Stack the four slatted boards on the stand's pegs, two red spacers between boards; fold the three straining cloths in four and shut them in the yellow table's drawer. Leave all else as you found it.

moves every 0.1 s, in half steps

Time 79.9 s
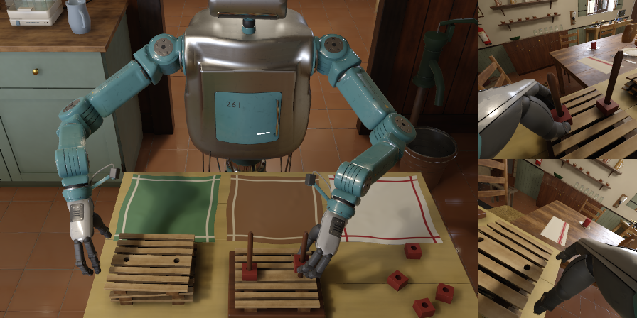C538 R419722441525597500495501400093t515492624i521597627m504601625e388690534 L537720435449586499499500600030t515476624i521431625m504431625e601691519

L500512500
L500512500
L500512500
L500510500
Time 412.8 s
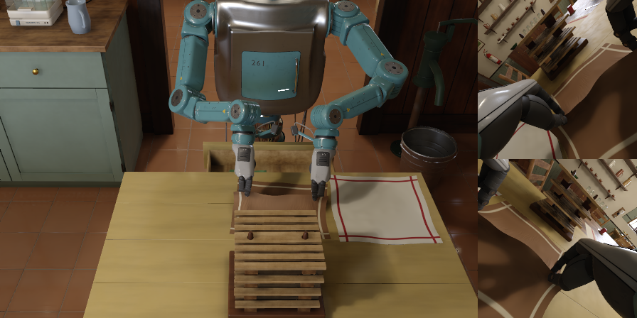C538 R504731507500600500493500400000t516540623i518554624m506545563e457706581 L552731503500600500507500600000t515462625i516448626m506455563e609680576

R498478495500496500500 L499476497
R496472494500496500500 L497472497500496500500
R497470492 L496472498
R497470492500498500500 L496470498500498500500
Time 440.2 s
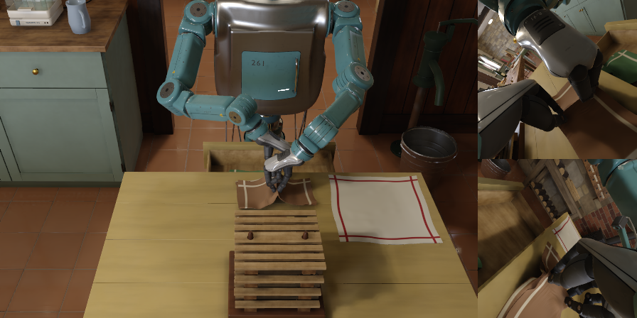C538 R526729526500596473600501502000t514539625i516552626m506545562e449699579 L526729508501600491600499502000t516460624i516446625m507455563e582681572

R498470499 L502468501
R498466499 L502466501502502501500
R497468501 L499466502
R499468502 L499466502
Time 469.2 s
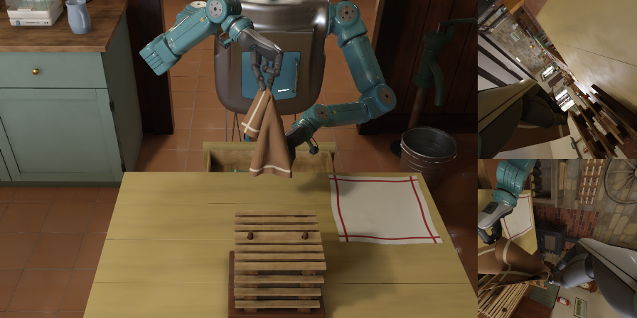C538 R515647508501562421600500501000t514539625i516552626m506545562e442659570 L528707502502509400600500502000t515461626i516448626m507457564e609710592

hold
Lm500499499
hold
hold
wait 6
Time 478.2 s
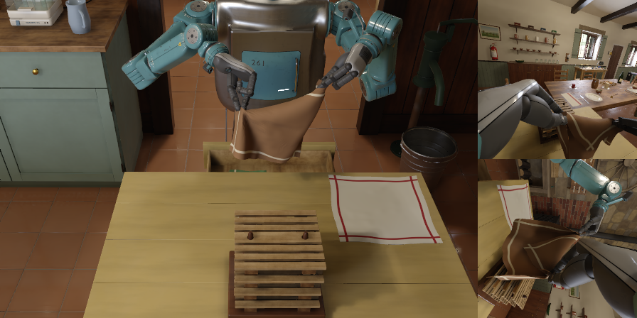C538 R500663510501558418599486491000t514539625i516552626m506545562e425677579 L548647508424564488499517598000t515462626i517448626m507455563e601682575

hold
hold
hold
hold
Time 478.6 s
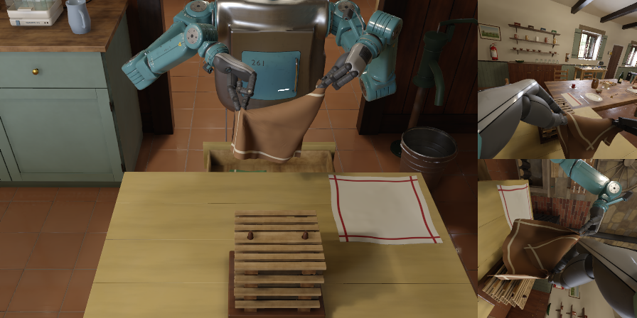C538 R500663510501558418599486491000t514539625i516552626m506545562e425677579 L548647508424564488499517598000t515462626i517448626m507455563e601682575

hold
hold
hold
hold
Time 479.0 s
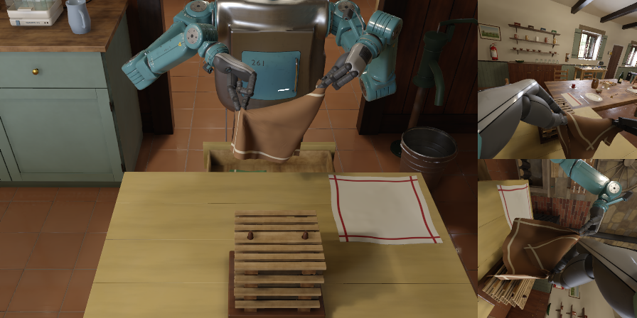C538 R500663510501558418599486491000t514539625i516552626m506545562e425677579 L548647508424564488499517598000t515462626i517448626m507455563e601682575

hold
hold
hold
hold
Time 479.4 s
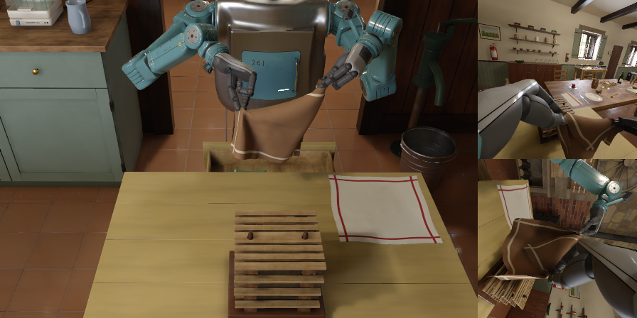C538 R500663510501558418599486491000t514539625i516552626m506545562e425677579 L548647508424564488499517598000t514462626i517448626m507455563e601682575

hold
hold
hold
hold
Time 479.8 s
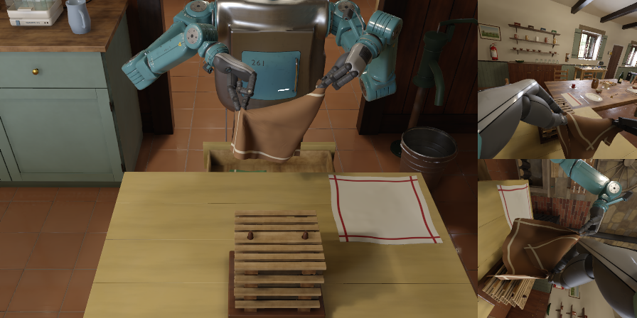C538 R500663510501558418599486491000t514539625i516552626m506545562e425677579 L548647508424564488499517598000t514462626i517448626m507455563e601682575

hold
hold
R502512501497500501500
R504524500494500500500
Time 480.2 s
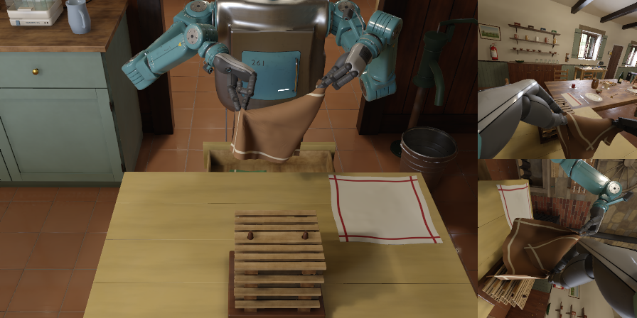C538 R500664510501557418599486492000t514539625i516552626m506545562e424677580 L548647508424564488499517598000t514462626i517448626m507455563e601682575

R507538499492500499500
R509546499492500499500
R513550501491500501500
R513550499491500501500
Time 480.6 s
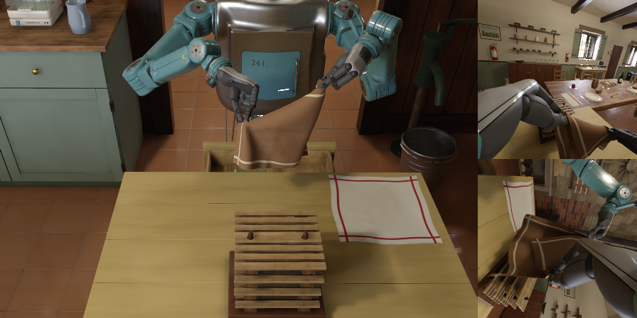C538 R502673510501552414599485493000t514539625i516552626m506545562e424684582 L548647508424564488499517598000t514462626i517448626m507455563e601682575

R517548501494500500500
R520546499494500500500
R522544500492500499500
R521544502491500501500
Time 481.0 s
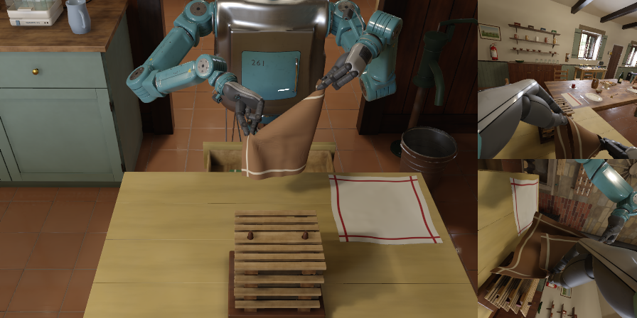C538 R506682510501548412599485493000t514539625i516552626m506545562e425692585 L548647508424564488499517598000t514462626i517448626m507455563e601682575

R523542501493500501500
R528540501494500500500
R532538500494500500500
R532536502
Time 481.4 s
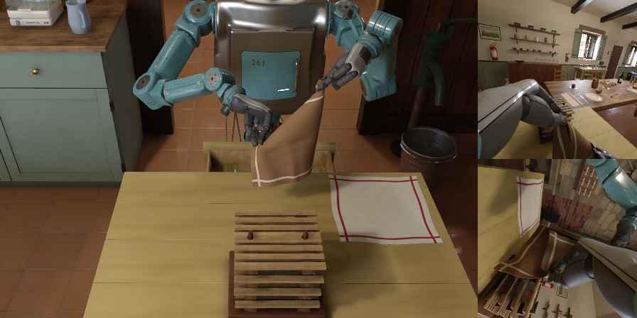C538 R512692510502542409599484494000t514539625i516552626m506545562e430699586 L548647508424564488499517598000t514462626i517448626m507455563e601682575

R525528502496500500500
R517518501
hold
R502502501
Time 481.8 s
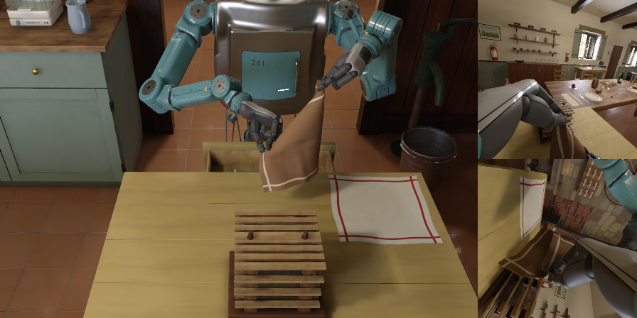C538 R516696510501540409599484495000t514539625i516552626m506545562e433703587 L548647508424564488499517598000t514462626i517448626m507455563e601682575

hold
hold
Rt503519493i503482493m500500501
Rt502503498i501499499m500499505
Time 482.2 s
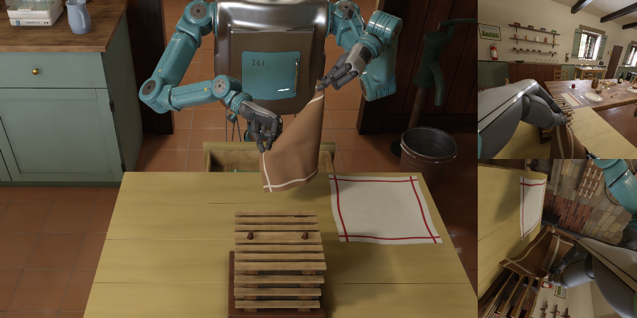C538 R516696510502541409599484495000t514539625i517552626m506545563e433703587 L548647508424564488499517598000t514462626i517448626m507455563e601682575

Rt501485500i498517501m500498508
Rt500480499i497522500m500500506
Rt500480499i497523499m500500506
Rt500489499i499512498m500500502
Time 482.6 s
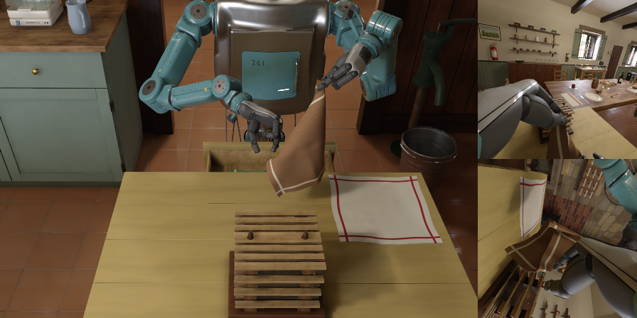C538 R516696510502541409599484495021t515522624i515571626m506544571e433703587 L548647508424564488499517598000t514462626i517448626m507455563e601682575

Rt500496500m500500502
Rm500500502
hold
Rt500501500
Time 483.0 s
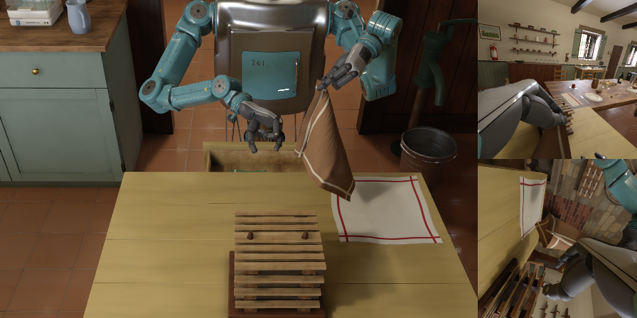C538 R516696510501541409599484495027t515518624i515575625m506544573e433703587 L548647508424564488499517598000t514462626i517448626m507455563e601682575

hold
hold
R496502509498500499500
R489502521
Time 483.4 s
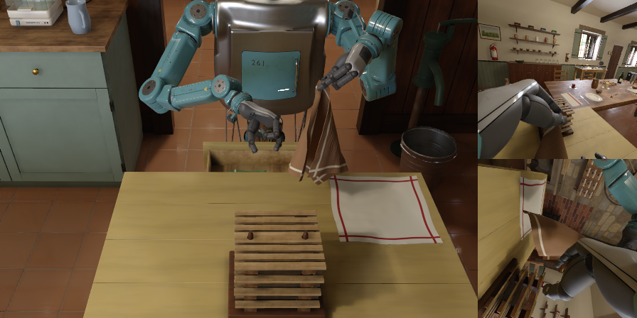C538 R516696511502540408599484495026t515518624i515575625m506544574e432703587 L548647508424564488499517598000t514462626i517448626m507455563e601682575

R481504531494500500500
R475504539491500501500
R474508541491500501500
R471510538491500501500
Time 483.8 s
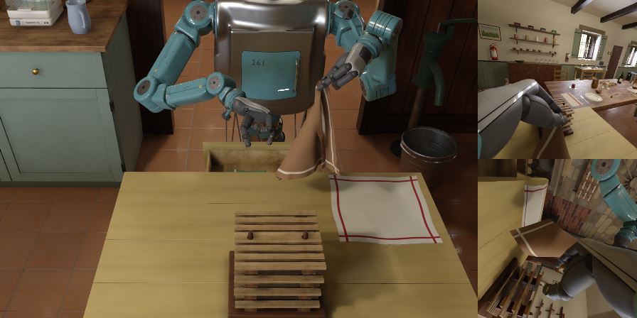C538 R512696518502536407599484496026t515518624i515575625m506544574e426706594 L548647508424564488499517598000t514462626i517448626m507455563e601682575

R470512535492500499500
R467514534492500499500
R465518531491502501500
R466520525491502501500
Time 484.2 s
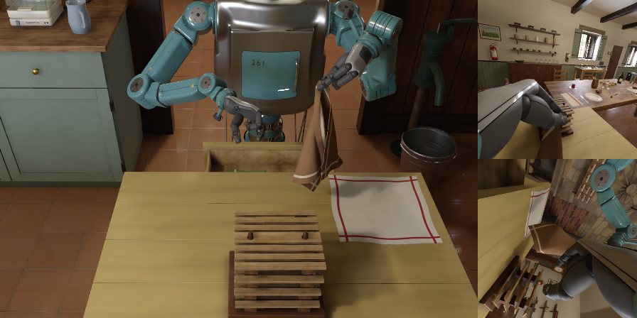C538 R504700526501529404599483496026t515518624i515575625m506544574e419709604 L548647508424564488499517598000t514462626i517448626m507455563e601682575

R473516519494500500500
R482512512
R491506505
R497502501499500502500
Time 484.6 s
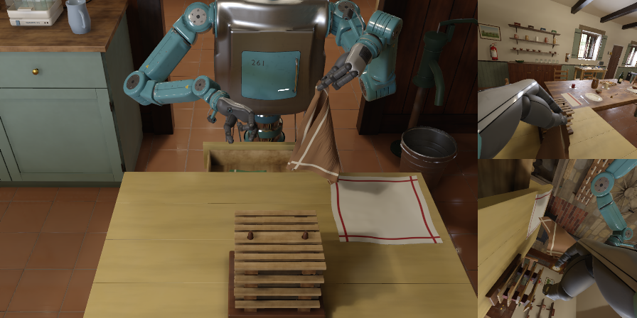C538 R500702529502526404599483497026t515518624i515575625m506544574e415710610 L548647508424564488499517598000t514462626i517448626m507455563e601682575

hold
hold
hold
hold
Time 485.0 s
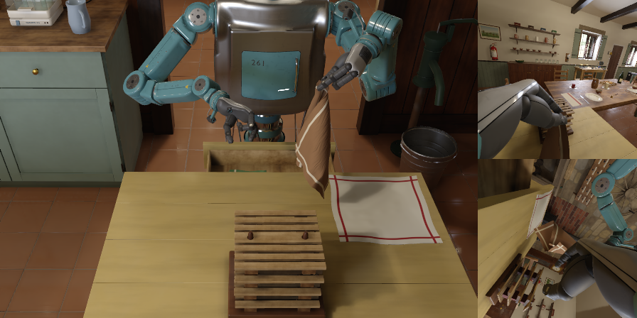C538 R500702529501526403599484497026t515518624i515575625m506544574e415710610 L548647508424564488499517598000t514462626i517448626m507455563e601682575

hold
hold
hold
hold
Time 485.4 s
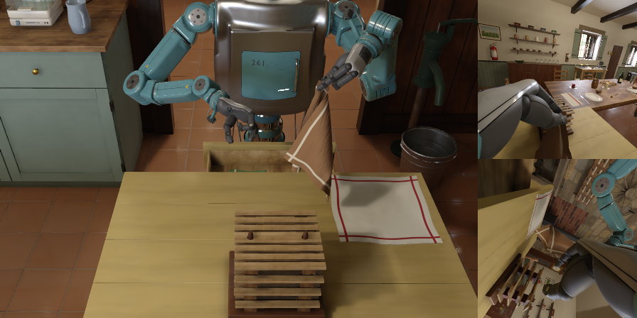C538 R500702529501526403599484497026t515518624i515575625m506544574e415710610 L548647508424564488499517598000t514462626i517448626m507455563e601682575

hold
hold
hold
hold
